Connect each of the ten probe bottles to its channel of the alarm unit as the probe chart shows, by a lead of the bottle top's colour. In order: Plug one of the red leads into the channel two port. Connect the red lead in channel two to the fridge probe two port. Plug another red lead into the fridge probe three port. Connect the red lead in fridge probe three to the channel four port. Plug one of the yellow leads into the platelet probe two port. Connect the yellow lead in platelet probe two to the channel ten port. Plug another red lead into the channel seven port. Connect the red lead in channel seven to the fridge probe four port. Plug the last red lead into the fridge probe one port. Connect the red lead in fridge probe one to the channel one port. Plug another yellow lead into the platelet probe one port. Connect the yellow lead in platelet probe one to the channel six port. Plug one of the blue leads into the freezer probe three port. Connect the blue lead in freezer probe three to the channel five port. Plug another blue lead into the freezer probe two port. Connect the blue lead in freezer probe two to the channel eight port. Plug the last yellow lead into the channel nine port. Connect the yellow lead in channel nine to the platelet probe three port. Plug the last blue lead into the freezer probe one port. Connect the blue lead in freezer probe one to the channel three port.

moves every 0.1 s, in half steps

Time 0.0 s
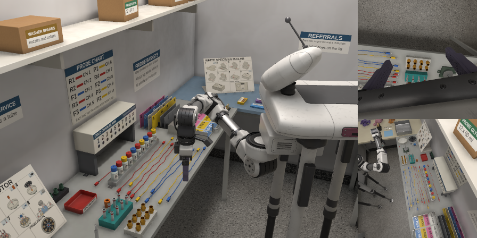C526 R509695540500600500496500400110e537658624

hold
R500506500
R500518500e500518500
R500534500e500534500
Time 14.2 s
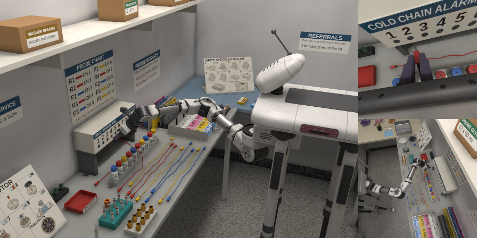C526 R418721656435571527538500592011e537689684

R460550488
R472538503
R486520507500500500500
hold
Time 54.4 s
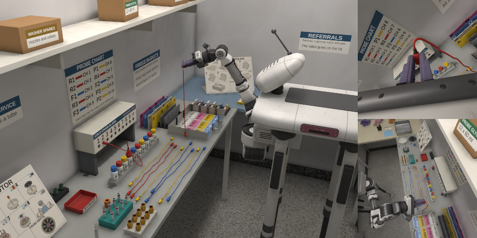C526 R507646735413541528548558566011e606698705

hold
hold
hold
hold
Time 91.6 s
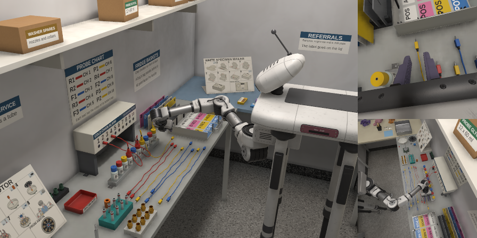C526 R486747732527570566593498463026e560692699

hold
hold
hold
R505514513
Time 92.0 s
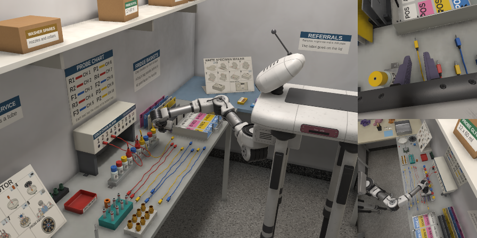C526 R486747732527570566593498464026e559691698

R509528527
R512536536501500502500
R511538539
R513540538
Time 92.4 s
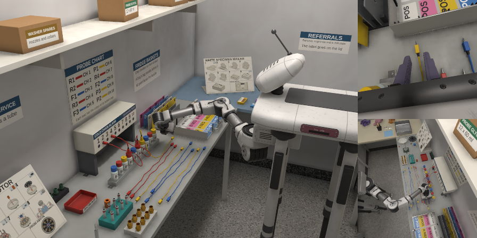C526 R489755740527570566593499463026e561695700

R512542536
R510540537
R512540534
R510540528
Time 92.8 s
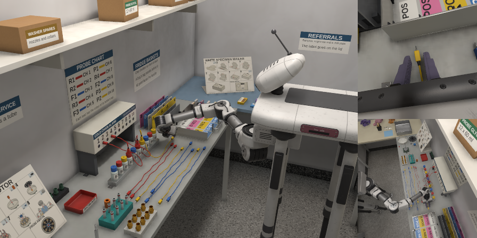C526 R491763747527570566593499463026e563700702

R505536521
R504528511
R502518506
R501510502501500502500
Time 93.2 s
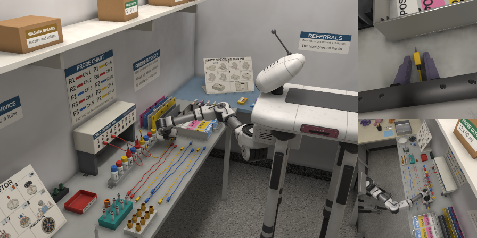C526 R492769750527570566593499463026e563703702

hold
hold
R500504500500500500474
hold
hold
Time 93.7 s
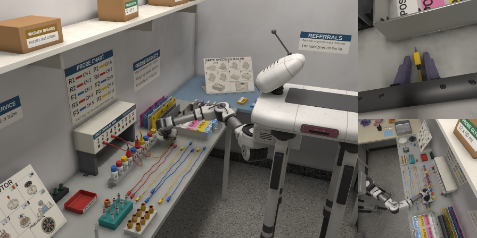C526 R492769750527570567593500463024e563704702

hold
hold
hold
R498500501498498501500
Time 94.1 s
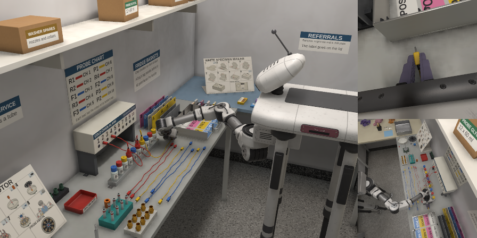C526 R492769750527570567593500463011e563704702

R497476497498496501500
R493444492500488500500
R485420486502470499500
R478412484503452501500
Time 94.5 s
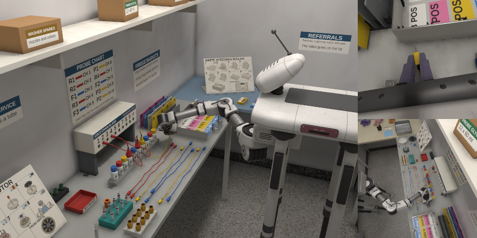C526 R490759748519570569597499474011e567697702

R469412483501444502500
R461414484500440500500
R454418482502440499500
R449422481503440501500e546494505
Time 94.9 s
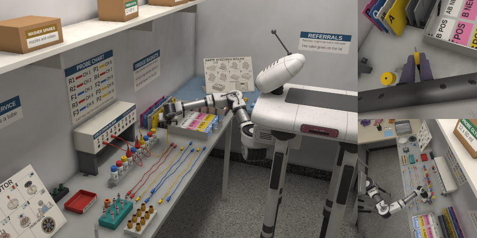C526 R481739744484569570597499523011e579686702

R443424481501440502500e541508507
R440428480501440502500
R435432478501440502500
R432438475501440502500
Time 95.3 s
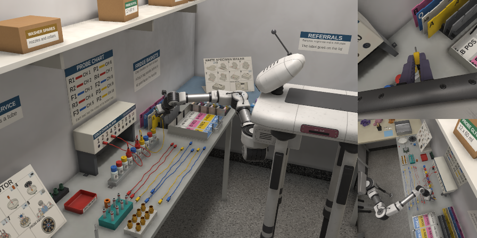C526 R467724739455569556578500563011e584686703

R428448470501440502500
R426462464503440501500
R431484466503448501500
R440506472501458502500
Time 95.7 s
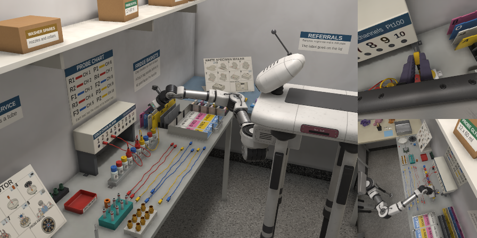C526 R452718732436569534547499588011e580690703

R449536479501474502500
R456558488501488502500
R463556498
R472542503500498500500
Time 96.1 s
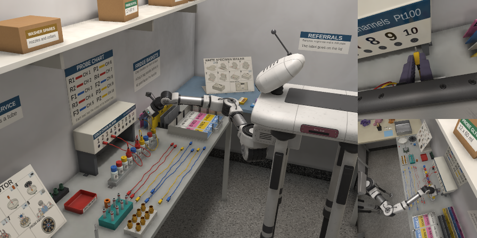C526 R443728730433568529538499592011e573697704

R485522505
hold
hold
R500498500
hold
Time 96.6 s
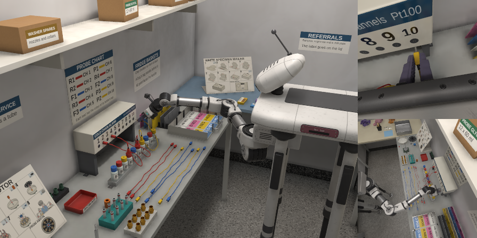C526 R442730731432568528538499592011e571699704

R496498501
R492496503500502500500
R489496504501502502500
R489498504
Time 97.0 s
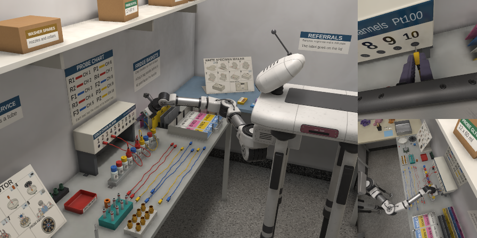C526 R440729732432568529539499592011e570699703

R489500504
R489500504
R489500504
R491500503
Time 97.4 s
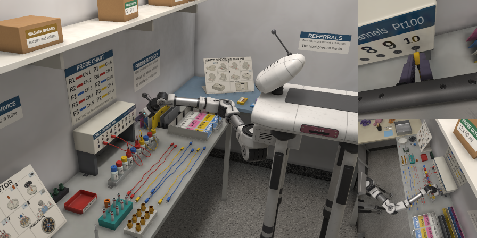C526 R438729732433568529539499592011e567699703

R489498504
R487498505
R485498505
R483498506
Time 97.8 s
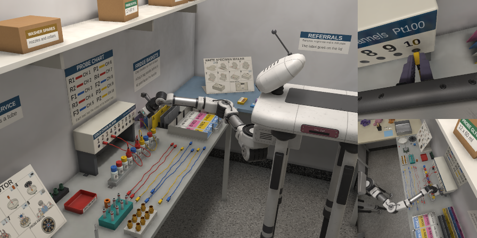C526 R437729733433569529539499592011e565699702

R482498508
R480498509
R482500508
R498500501501500502500
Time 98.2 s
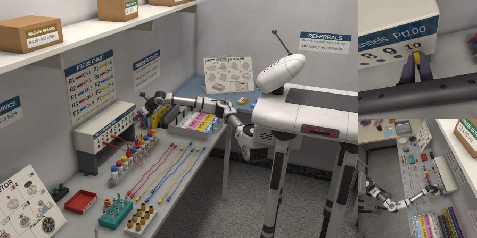C526 R436729733434569528539500592011e563700701

hold
hold
R498500501501500502500
hold
hold
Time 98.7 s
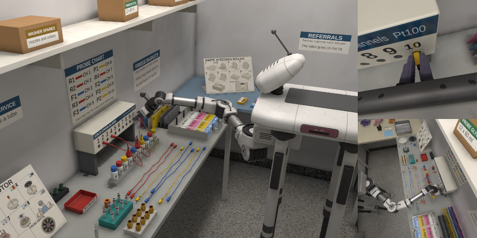C526 R436729733433569529539499592011e564699702

R498500501501500504511
hold
hold
hold
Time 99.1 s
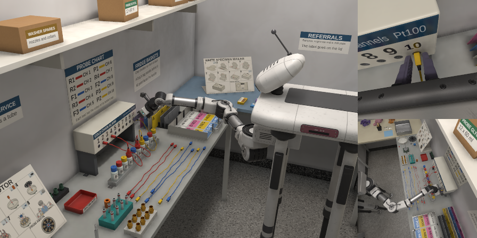C526 R435729733432568529539500592022e564700702

R508490497
R522472490500502500500
R539452485500512500500
R552440480500532500500
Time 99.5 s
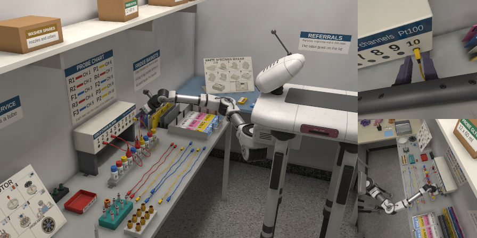C526 R441722731434567534545500589022e568696702

R562442477498548501500
R571458478497554499500
R578484482497554499500e521470495
R581510485497556499500e515494501
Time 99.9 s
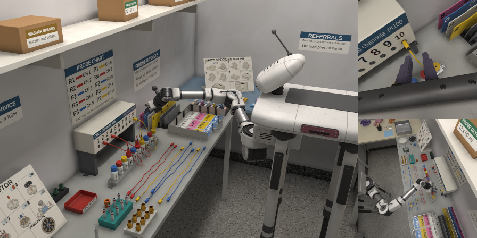C526 R457715726451568555576501565022e575684700

R580532487497558499500e503518508
R574548487497558499500e492524507
R566564488497558499500
R559572488497560499500
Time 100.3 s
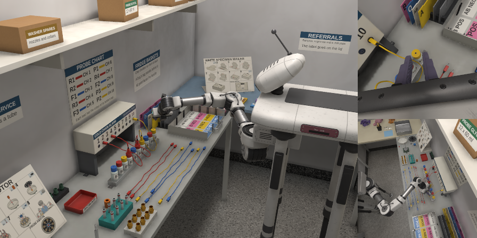C526 R472725724478568570596502528022e575687702

R553578488497560499500e460512495
R547582488497558497500e453518493
R541584490497558497500e451528493
R535586490497558499500e445520487
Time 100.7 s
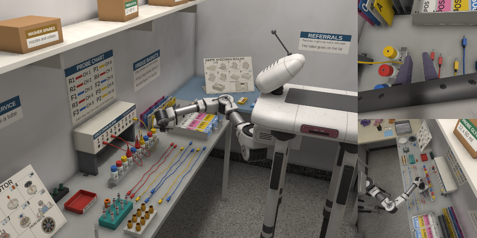C526 R482743722509570571599502485022e566692701

R529586492499552498500e448510484
R521582495499538498500e457508485
R514574497498524501500e470512491
R508556499e484512497
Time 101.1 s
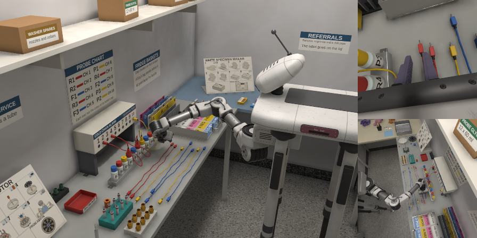C526 R486759721527570567592502461022e556694698

R504536499
R499518498
hold
R500500500
hold
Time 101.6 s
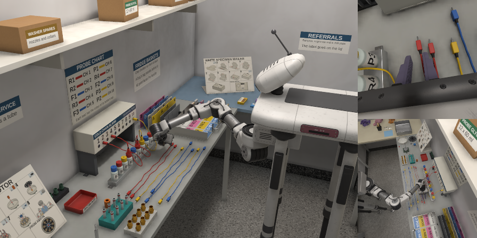C526 R486763721526570566592502461022e556696698

R504500507499500498500
R509504520
R515510531499502498500
R518516534
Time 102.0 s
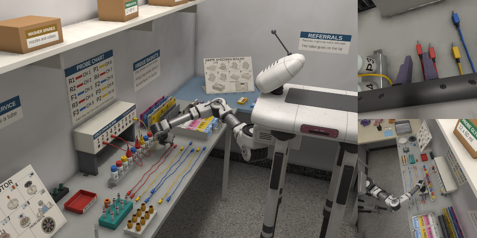C526 R488764724528570566592501461022e557696699

R517518530499500498500
R512520523
R510520516
R504518507
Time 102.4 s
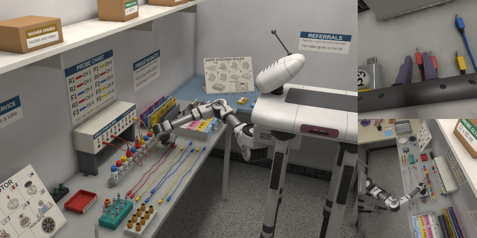C526 R491768730528570566592500461022e560698700

R501514502
hold
hold
R500504500500500500478
hold
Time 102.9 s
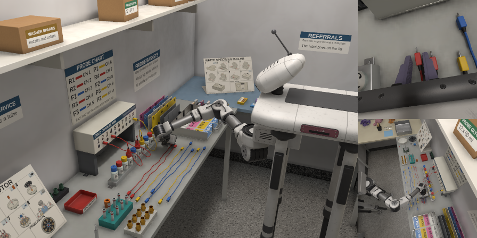C526 R491769730528570566592500461022e559699700

hold
hold
hold
hold
R496490501498498501500
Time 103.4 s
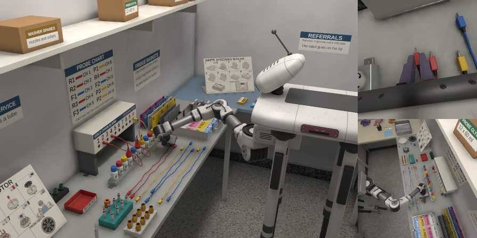C526 R491769730529569566592500461011e559699700

R494462500498496501500
R485430494500484500500
R475408488502462499500
R462404481500446500500
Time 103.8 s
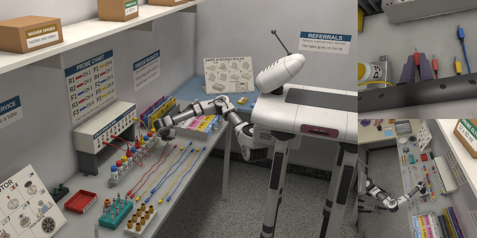C526 R488756729519570569597499474011e563690699

R452408478501440502500e547456501
R443412475501438502500e546494512
R436418473503438501500e539514514
R433424470503438501500e528504507
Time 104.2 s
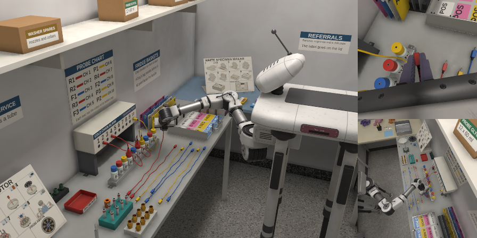C526 R476737723486570570598500519011e572686701

R427428466503438501500
R424432463501438502500
R421440461501438502500
R418448458501438502500
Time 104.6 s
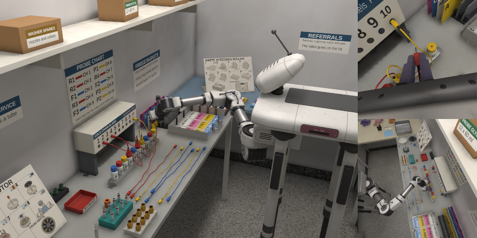C526 R460723715456569558579499561011e574684701

R414458453501438502500
R414474453501442502500
R420496458501448502500
R431522464501462502500
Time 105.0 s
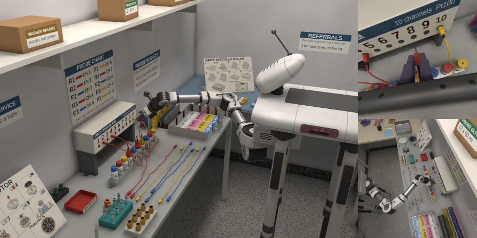C526 R442717706436568535547499588011e568689701

R443548475500480500500
R453560486
R462552500
R474536505
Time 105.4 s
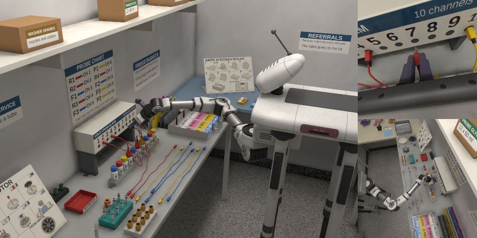C526 R431727703433569529539499592011e560695700

R489516504
hold
hold
hold
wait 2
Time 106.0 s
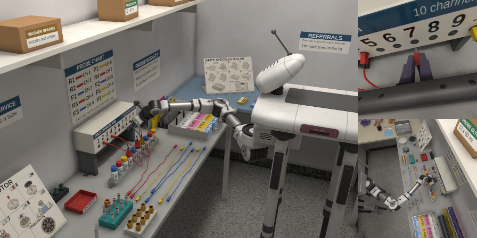C526 R430729703433568529539499592011e559697699

R496500501
R491500503
R489500504
R491498503
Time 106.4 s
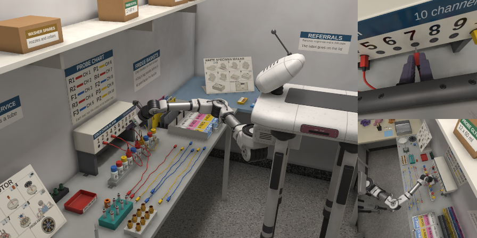C526 R428729704433569529539499592011e557697699

R491498505
R489500504
R489500504
R489500506
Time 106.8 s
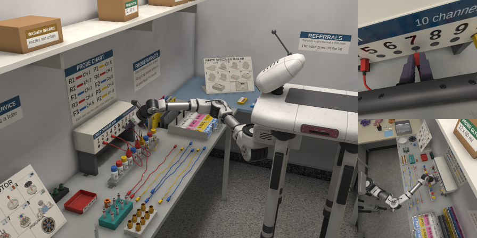C526 R426729705433569529539499592011e555697698

R487502505
R487502505
R487502505
R486502507
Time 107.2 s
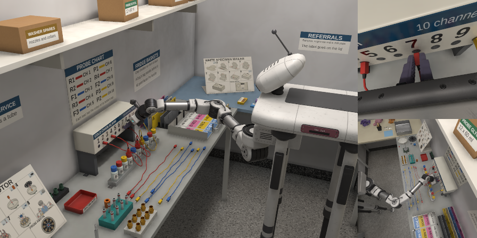C526 R425729705434569529539499592011e553697697

R482502508
R480502509
R481502506
R498502501501500502500
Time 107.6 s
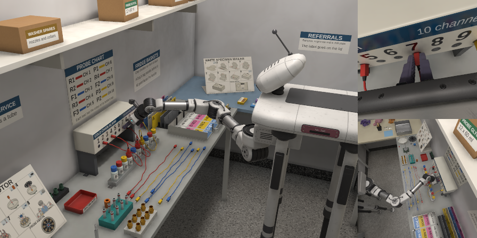C526 R424729706435570528539499592011e552697696

hold
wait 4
R500502500
hold
hold
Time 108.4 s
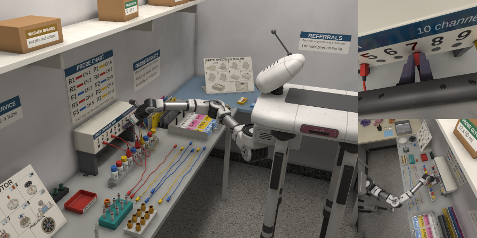C526 R424729706433569529539499592011e553697697

hold
R500502500499500498511
hold
hold
hold
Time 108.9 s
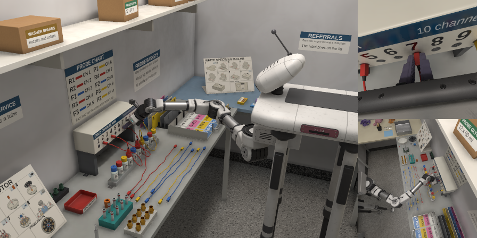C526 R424729706434569529539499592019e552697697

hold
hold
R506490498501500502500
R518472492
